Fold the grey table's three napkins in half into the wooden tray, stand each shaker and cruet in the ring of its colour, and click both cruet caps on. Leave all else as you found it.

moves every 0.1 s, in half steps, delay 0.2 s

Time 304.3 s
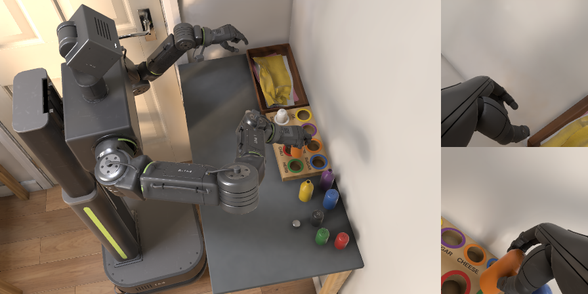C559 R546798430534594504594466511035t513512605i520558605m505561605r492536547l482535543e498730357 L502779516560579513423562484017t512481605i513439606m505464562r492466555l482467550e403811509

R555526540
R550524530502496498500
R539516519
R523510508
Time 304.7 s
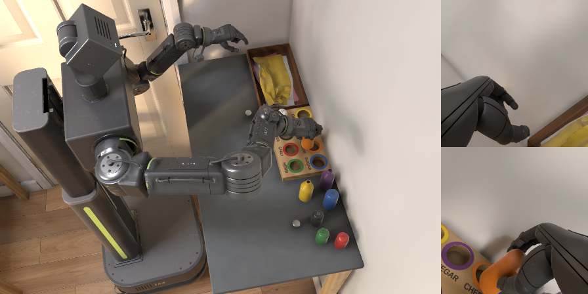C559 R556803440534594505593466516035t513512605i520558605m505561605r492536547l482535543e501734367 L502779516560579513423562484017t512481605i513439606m505464562r492466555l482467550e403810509

R510502501
R502500496500500500500
hold
hold
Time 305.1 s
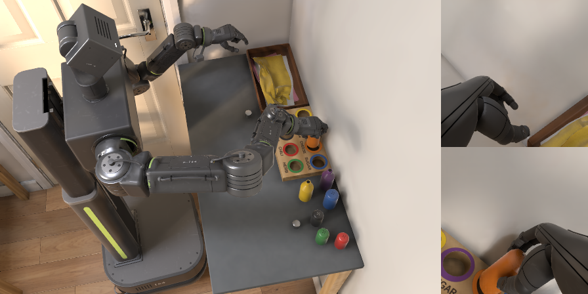C559 R560804442534594506592466516035t513512605i520558605m505561605r492536547l482535543e501737371 L502779516560579512423562484017t512481605i513439606m505464562r492466555l482467550e403810509

hold
R500500498
R502502496500500502500
R504504496500500504500
R506506494
R498498500500500500500
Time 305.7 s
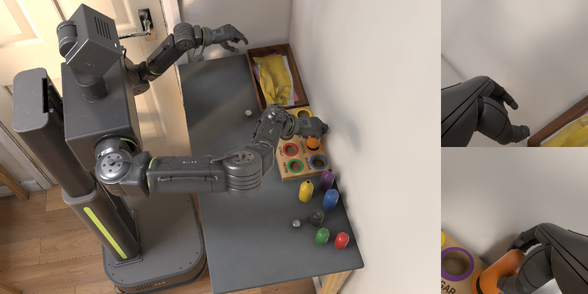C559 R560805441533594506593466516034t513512605i520558605m505561605r492536547l482535543e501737371 L502779516560579512423562484017t512481605i513439606m505464562r492466555l482467550e403810509

R498498500
hold
hold
hold
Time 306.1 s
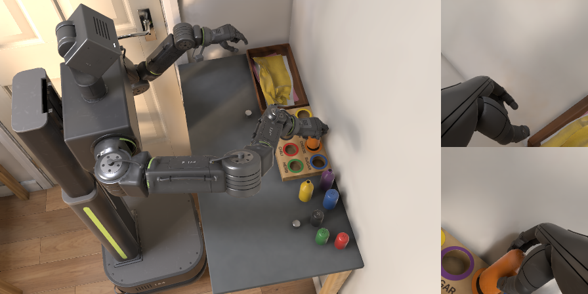C559 R560805441533594506593466516034t513512605i520558605m505560605r492536547l482535543e501737371 L502779516560579512423562484017t512481605i513439606m505464562r492466555l482467550e403810509

hold
R498496498500502500500
R496496498500512500500
R494498500500522500500
R494498500500534500500
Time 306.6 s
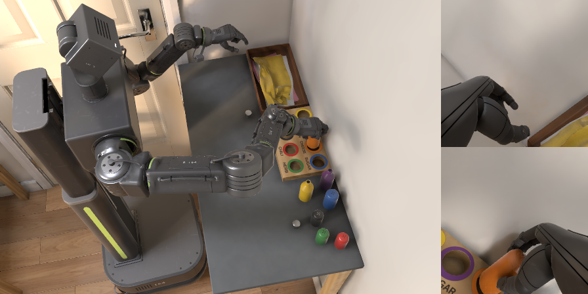C559 R560805441533594506593466516034t513512605i520558605m505560605r492536547l482535543e501737371 L502779516560579512423562484017t512481605i513439606m505464562r492466555l482467550e403810509

R494498500500540500500
R496498502500544500500t502520496m500491496e500512556
R498498500500546500500
R498498500500546500500
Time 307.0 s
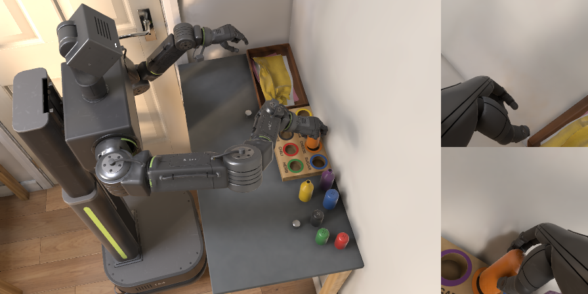C559 R560805441534594500594466499034t513512605i520558605m505560605r492536547l482535543e501739375 L502779516560579512423562484017t512481605i513439606m505464562r492466555l482467550e403810509

R498498500500546500500
R498498500500544500500e491502567 Le502502500
R498500500498544500500e486484581 Le504502502
R500498500498544500500e479472591
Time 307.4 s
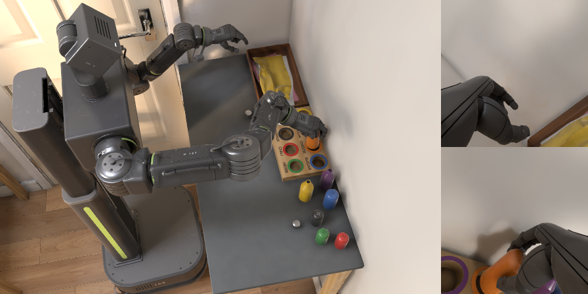C559 R560805441532594491591467475034t513512605i520558605m505560604r492536547l482535543e501741383 L502779517560579513423562484017t512481605i513439606m505464562r492466555l482467550e403810508

R500496500498546500500e472474598
R502494500500546500500e468484598
R502494500500544500500e465496592
R504496500500540500500e461508583
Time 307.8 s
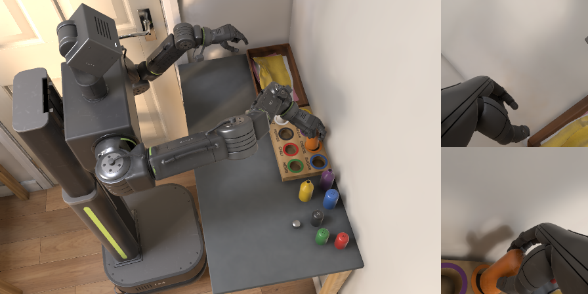C559 R560806441529594483582467453034t513512605i520558605m505560604r492536547l482535543e498738396 L502779517560579512423562484017t512481605i513439606m505464562r492466555l482467550e403810509

R504494502500534498500e464518571
R502494502502522498500
hold
hold
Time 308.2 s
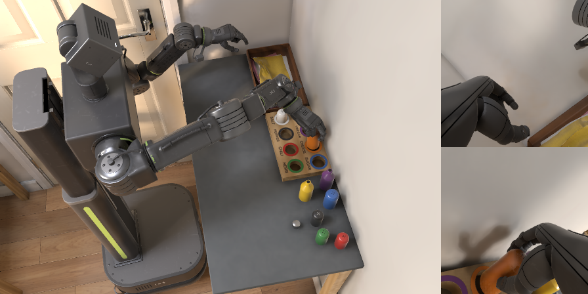C559 R561805441524594477570467437034t513512605i520558605m505560604r492536547l482535543e492737410 L502779517560579512423562484017t512481605i513439606m505464562r492466555l482467550e403810509

hold
hold
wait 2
R498498496
R496498494
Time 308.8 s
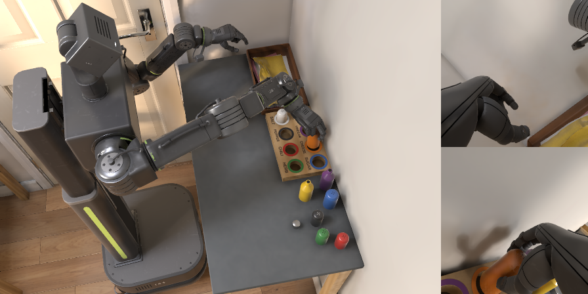C559 R561805441524594477568467434034t513512605i520558605m505560604r492536547l482535543e491738413 L502780517560579512423562484017t512481605i513439606m505464562r492466555l482467550e403810509

hold
hold
hold
hold
R500498496500500502500
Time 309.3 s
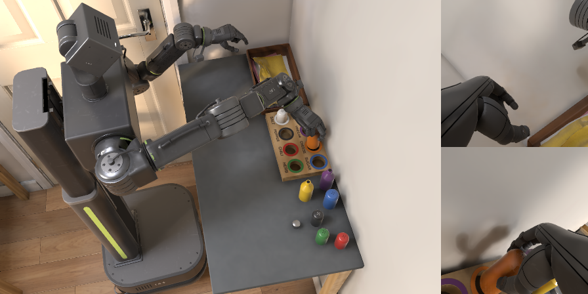C559 R561805441524594477568467435034t513512605i520558605m505560604r492536547l482535543e491738412 L502779517560579512423562484017t512481605i513439606m505464562r492466555l482467550e403810509

R502502496502500502500
R504504496504500504500
R504506496
R504506494504500502500
R502508496
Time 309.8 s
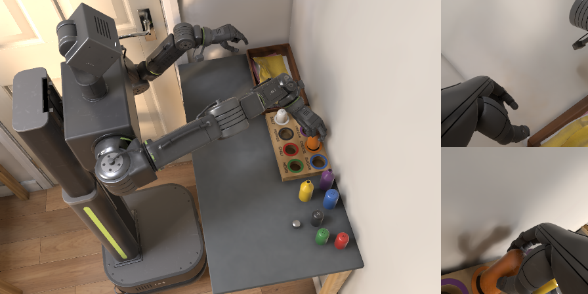C559 R561806441523595478568469434034t513512605i520558605m505560604r492536547l482535543e491739412 L502780517560579512423562484017t512481605i513439606m505464562r492466555l482467550e403810509

R500508496e502518498
R498510498e500520498
R498512496e500520496
R496512496e502520500
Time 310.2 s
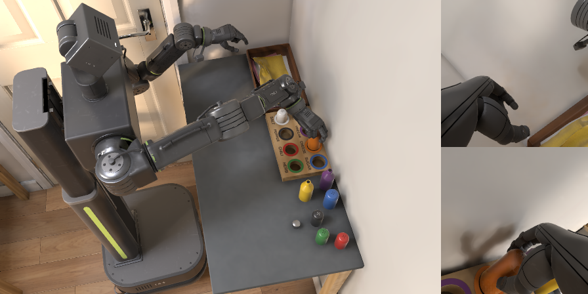C559 R562807441522595479569470434034t513512605i520558605m505560604r492536547l482535543e492740412 L502780517560579512423562484017t512481605i513439606m505464562r492466555l482467550e403810509

R496512496
R496512498
R498512498
R498512498
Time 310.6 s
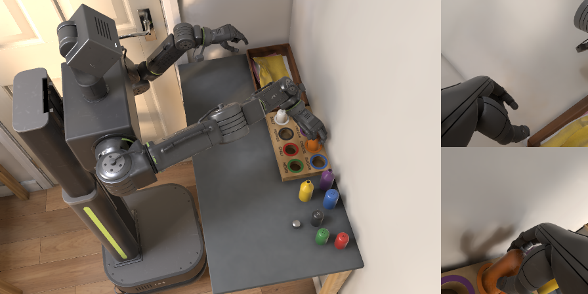C559 R562810441522595479569470434034t513512605i520558605m505560604r492536547l482535543e492743411 L502780517560579512423562484017t512481605i513439606m505464562r492466555l482467550e403811509

R498512498
R498512498
hold
R498498498
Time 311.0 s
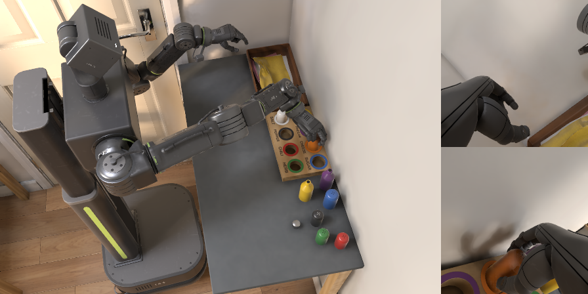C559 R562812441522595479569470434034t513512605i520558605m505560604r492536547l482535543e492745412 L502779517560579512423562484017t512481605i513439606m505464562r492466555l482467550e403811509

R496496498
hold
hold
hold
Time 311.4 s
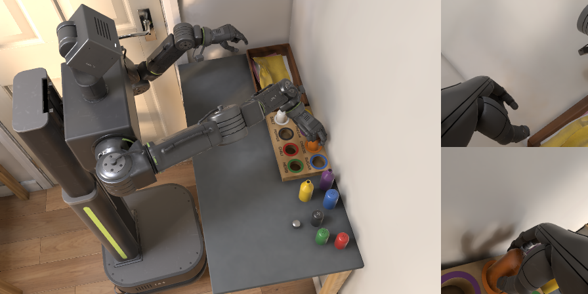C559 R562812441522595479569470434034t513512605i520558605m505561604r492536547l482535543e491746412 L502780517560579512423562484017t512481605i513439606m505464562r492466555l482467550e403811509

hold
R498498496t500517497i498492498m500492498
Rt500508499i499496499m500496499
Rt500499500i501500500m500501500
Ri501501500
Rt500499500i500502500m500502500
Rt500499500i500503500m500502500
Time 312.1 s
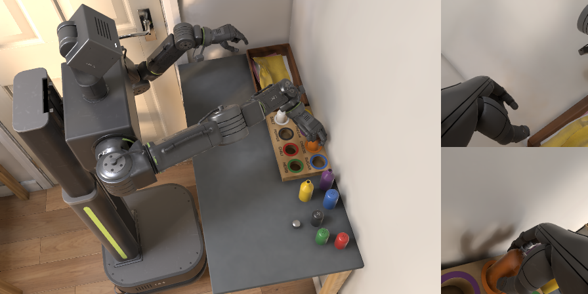C559 R562812441522595479569470434036t513511605i520558605m506561605r492536547l482535543e492745412 L502779517560579512423562484017t512481605i513439606m505464562r492466555l482467550e403811509

Rt500497500i500504500m500504500
Rt500496500i500508500m500505500r500500503l500500501
Rt500499500r500499503l500498504
Rt500501500i499505500m500503500r500498506l500499504
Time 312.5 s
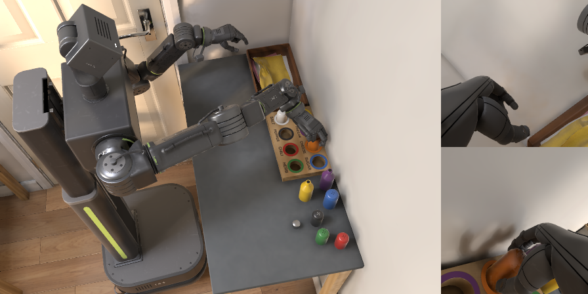C559 R562812441522595479569470434043t513509605i521563605m506565605r492536547l482535543e492745412 L502779517560579512423562484017t512481605i513439606m505464562r492466555l482467550e403811509

Rr500499503l500499502
R496498498i500502500r500500503l500500501
R494498500i500501500r500500502l500500501
R492498499r500499502
R492498501t500501500r500500502l501500501
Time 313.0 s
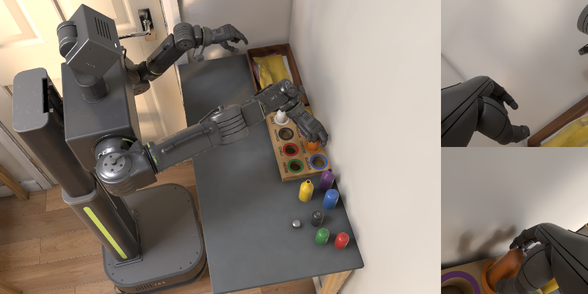C559 R562812441522595479569470434047t513509605i520568605m506569605r492534552l482533547e492745412 L502779517560579512423562484017t512481605i513439606m505464562r492466555l482467550e403811509

Rr500500502l501499503
hold
hold
hold
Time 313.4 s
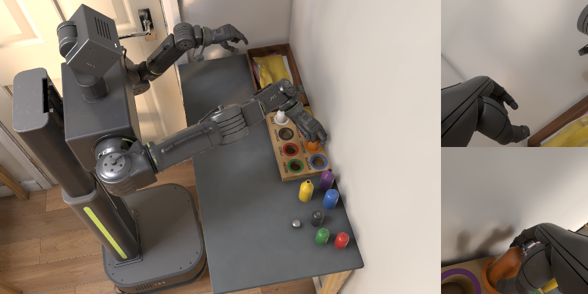C559 R561812441522595479569470434047t513509605i520569605m506569605r492534555l482533548e491745412 L502779517560579512423562484017t512481605i513439606m505464562r492466555l482467550e403811509

R496486498
R496474498e500476502
R496458496e502462498
R494446496e500448500
R489436487502500502500
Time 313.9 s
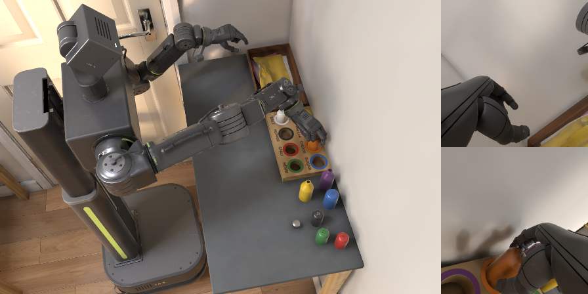C559 R561811441522595479569470434047t513509605i520569605m506569605r492534556l482532550e492744411 L502780517560579512423562484017t512481605i513439606m505464562r492466555l482467550e403811509

R480434476504498502500
R471436458506498502500
R463440439510496501500
R460450419514496501500
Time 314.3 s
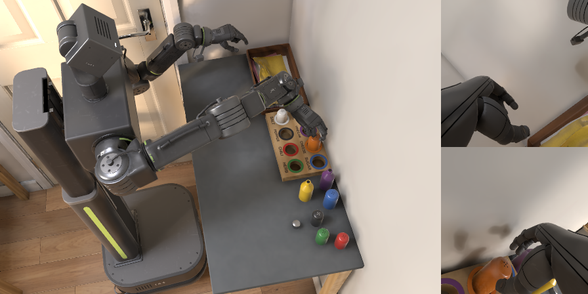C559 R560802440522596480569471434047t513509605i520569605m506569605r492534556l482532550e493733409 L502780517560579512423562484017t512481605i513439606m505464562r492466555l482467550e403810509

R464460401516496503500
R477474386516500505500
R494486377514502505500
R506494372512506505500e501472390
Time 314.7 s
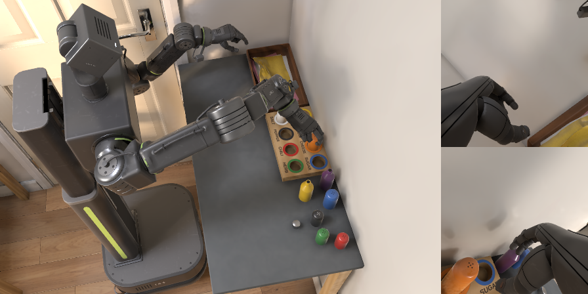C559 R554793429522597487571475434047t513510605i520569605m506569605r492534556l482532550e495717394 L502779517560579512423562484017t512481605i513439606m505464562r492466555l482467550e403810509

R512498369512508503500e494478393
R514498369510510503500e492484399
R517500367510510503500e491500389
R521500367508512503500e489516385
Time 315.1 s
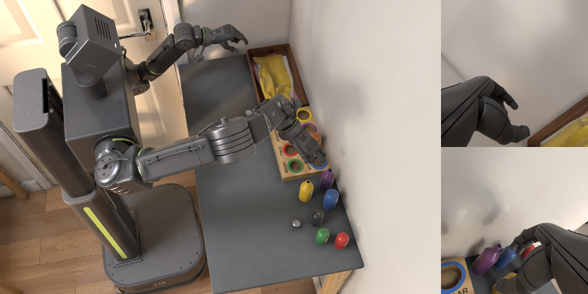C559 R554792410520598494570482431047t513510605i520569605m506569605r492534556l482532550e495711376 L502780516560579512423562484017t512481605i513439606m505464562r492466555l482467550e403811509

R525502368508512503500e487532383
R532506374508514503500e486544393
R537512383510514503500e488556403
R543520393508514501500e492560425
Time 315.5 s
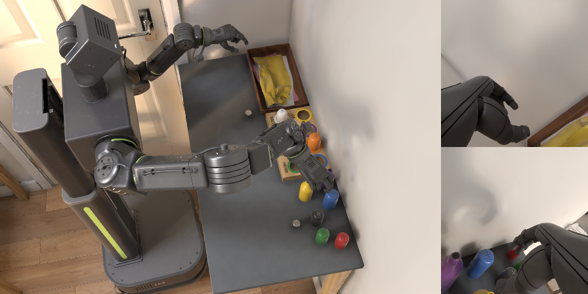C559 R557792389518598498566486426047t513510605i520569605m506569605r492534556l482532550e493712357 L502779516560579512423562484017t512481605i513439606m505464562r492466555l482467550e403811509

R546524403508512501500e495562441
R545530413506510498500e497560458
R544532423504508498500e500560470
R537538437502506498500e503552484
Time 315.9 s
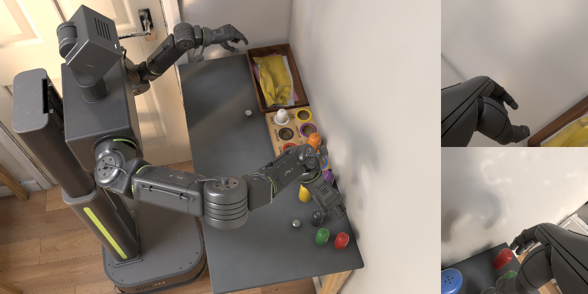C559 R564795371516599502560491421047t513510605i520569605m506569605r492534556l482532550e492721343 L502779516560579512423562484017t512481605i513439606m505464562r492466555l482467550e403811509

R530542450e505554490
R521544466e506550496
R514540475
R507528487
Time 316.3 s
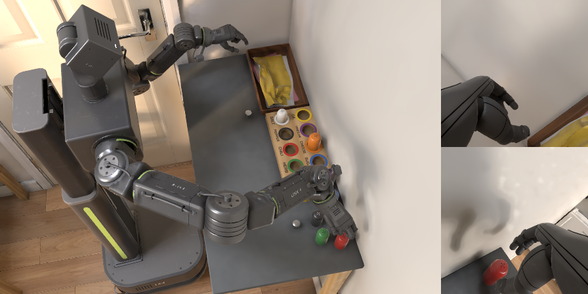C559 R571801360516599503557493418047t513510605i520569605m506569605r492534556l482532550e492729339 L502779516560579513423562484017t512481605i513439606m505464562r492466555l482467550e403811509

hold
hold
hold
hold
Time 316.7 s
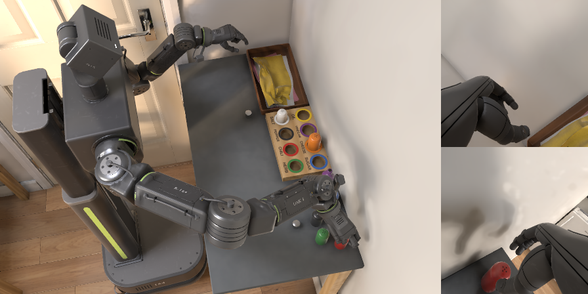C559 R573806357516599503557493418047t513510605i520569605m506569605r492534556l482532550e492734339 L502779516560579513423562484017t512481605i513439606m505464562r492466555l482467550e403810509

hold
hold
R498498502
R498498504
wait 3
R498498500
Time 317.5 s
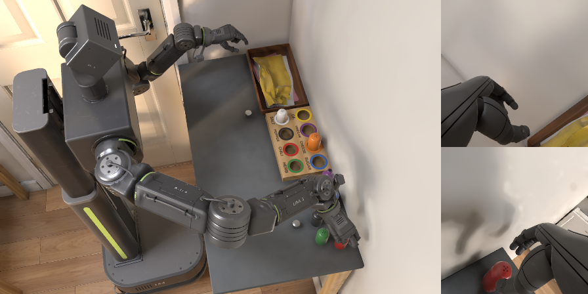C559 R573806357517599503557493418047t513510605i520569605m506569605r492534556l482532550e492735339 L502779516560579513423562484017t512481605i513439606m505464562r492466555l482467550e403811509

hold
R500502498
R500508496500502500500
R502514494
R502520494
R500524496e500526500
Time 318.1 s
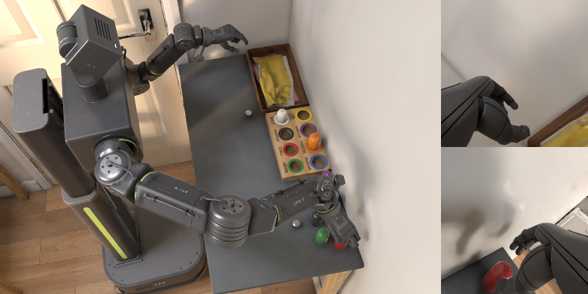C559 R573807357517599503557493418047t513510605i520569605m506569605r492534556l482532550e492735339 L502779516560579513423562484017t512481605i513439606m505464562r492466555l482467550e403811509

R498526498502500498500
R498526498
R498526500
R498526500500500500500
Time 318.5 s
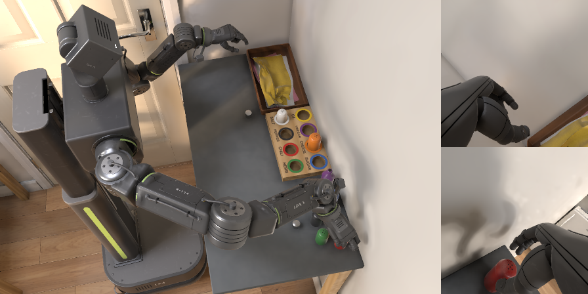C559 R574811356517599503557493418047t513510605i520569605m506569605r492534556l482532550e493738339 L502779516560579512423562484017t512481605i513439606m505464562r492466555l482467550e403811509

R498524502
R498518502
hold
R498504500
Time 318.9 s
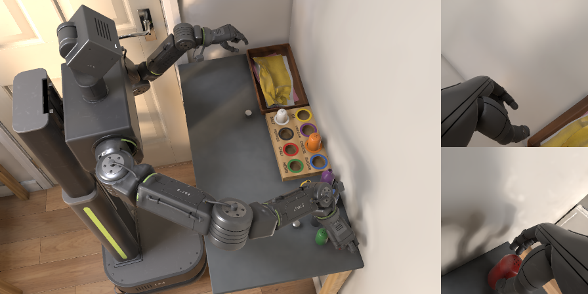C559 R574816356517599503557493418047t513510605i520569605m506569605r492534556l482532550e493741340 L502779516560579513423562484017t512481605i513439606m505464562r492466555l482467550e403811509

hold
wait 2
Rt500505500i500495500m500496501
hold
Ri500495500m500495500
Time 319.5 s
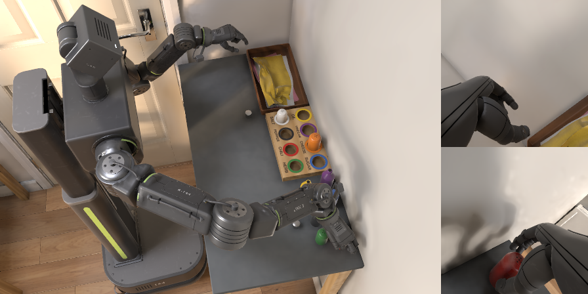C559 R574817356517599503557493418047t513510605i520569605m506569605r492534556l482532550e493742341 L502779516560579513423562484017t512481605i513439606m505464562r492466555l482467550e403811509

Rt500504500i500495500m500495500
Rt499504500i500495500m500494500
Rt499504500i500495500m500495500
Rt500504500i500495500m500494500
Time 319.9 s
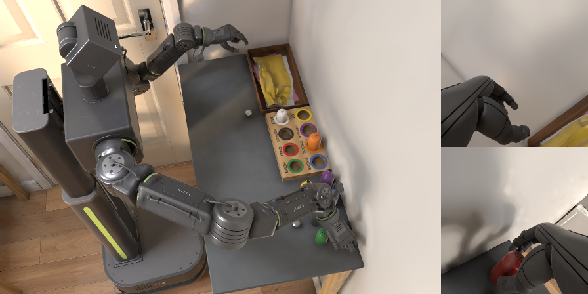C559 R574817356517599503557493418037t513514605i520563605m506564605r492534556l482532550e493742341 L502779516560579513423562484017t512481605i513439606m505464562r492466555l482467550e403811509

Rt500500499i500495500m500499500
Ri500495500
Rt500505499i500499500m500497499
Rt501512498i499498499m499494498r500500498l500501498
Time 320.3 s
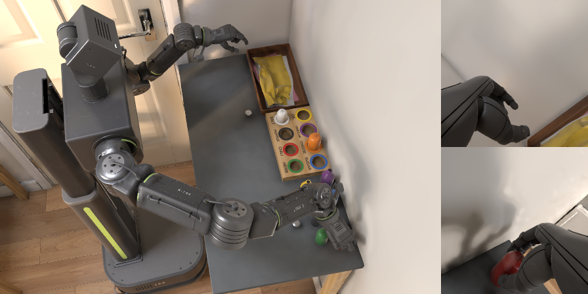C559 R574817356517599503557493418031t513515605i520558605m506560606r492534556l482532550e493742341 L502779516560579513423562484017t512481605i513439606m505464562r492466555l482467550e403811509

Rt501515498i499497499l501500498
Rt501513498r500500497l501500498
Ri500495499m500494498l501500498
Rm500493498r500500498l500500498
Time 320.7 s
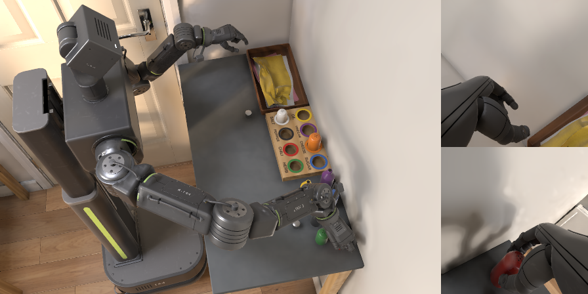C559 R574817356517599503557493418029t513517604i520557605m505559606r492534555l482533549e493742341 L502779516560579513423562484017t512481605i513439606m505464562r492466555l482467550e403811509

Rr500500498l500500498
Rr500500498l500500498
Rt500512498r500500498
Rt500513498r500500498l500500498
Ri499494498r500500498
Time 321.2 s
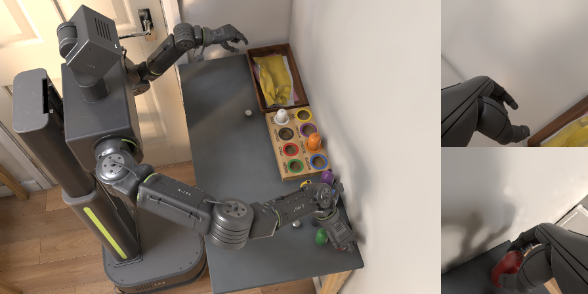C559 R574817356517599503557493418028t513517604i520557605m505559606r492534551l483533546e493742341 L502779516560579513423562484017t512481605i513439606m505464562r492466555l482467550e403811509

Rm500492497r500500498l500501498
Rt501514497
Rr499501499
Rl500501499
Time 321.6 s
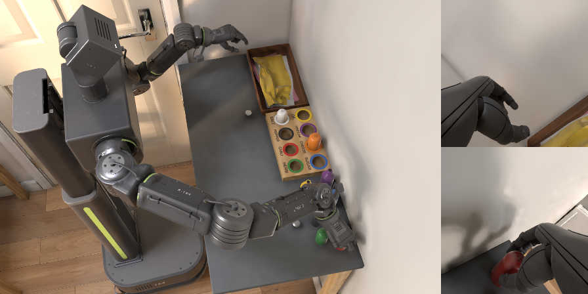C559 R574817356517599503557493418028t512517605i520556605m505559605r492534549l482533544e493742341 L502779516560579513423562484017t512481605i513439606m505464562r492466555l482467550e403811509

hold
Rt501515497r500501499
R498496500l500501500
R498484500t501516496r500501499
R498470500r500501499
R496454500
R496442500
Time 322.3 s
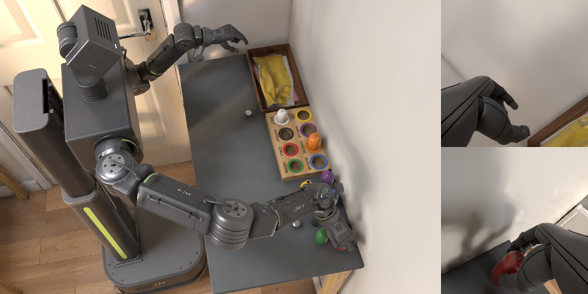C559 R574817356517599503557493418028t512517605i520556605m505559605r492535547l482535543e493742340 L502779516560579513423562484017t512481605i513439606m505464562r492466555l482467550e403811509

R494432500
R492424501500498500500
R479420510500492500500
R464422519500484500500e477460466
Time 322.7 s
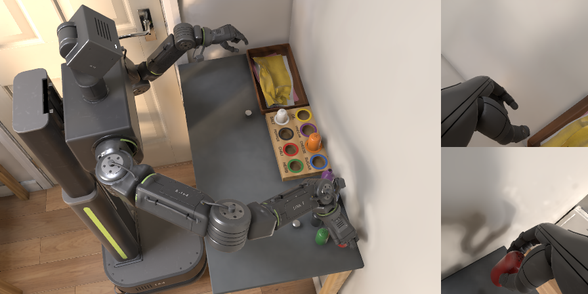C559 R574809356517598504556493418028t512518604i520557605m505559605r492536547l482535543e492738338 L502779516560579513423562484017t512481605i513439606m505464562r492466555l482467550e403811509

R445434532500476500500e471464460
R432448543500470500500e465470455
R420468552500468500500e465480457
R411480557500468500500e467486461
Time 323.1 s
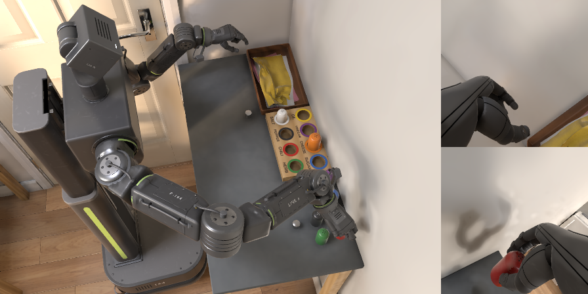C559 R570796359517598505562493422028t512518604i520557605m505559605r492536547l482535543e488732332 L502779516560579513423562484017t512481605i513439606m505464562r492466555l482467550e403811509

R405490563500470500500
R402494567500470502500
R404496575500470502500
R407498583500468502500
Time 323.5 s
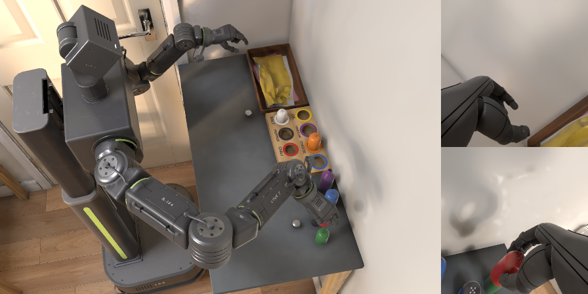C559 R557792367517598507575492434028t512518604i520557605m505559605r492536547l482535543e482729325 L502779516560579512423562484017t512481605i513439606m505464562r492466555l482467550e403811509

R422500596500466502500e511492513
R439500610502464502500i499493498m500491497e527486536
R456504619502464502500
R468510622502464500500
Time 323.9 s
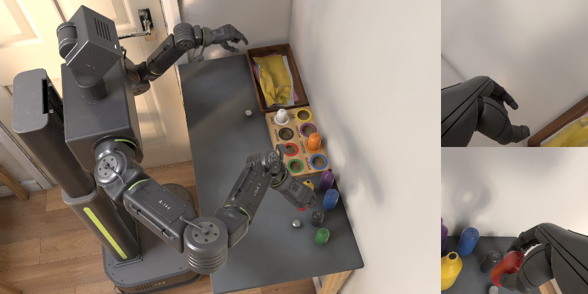C559 R542792380515598509585492447028t512518604i520557605m505559605r492536547l482535543e481729324 L502779516560579513423562484017t512481605i513439606m505464562r492466555l482467550e403811509

R478516623500464500500
R483520619500466500500e548500578
R487522615500470500500e546502582
R493524612502472500500e542506584
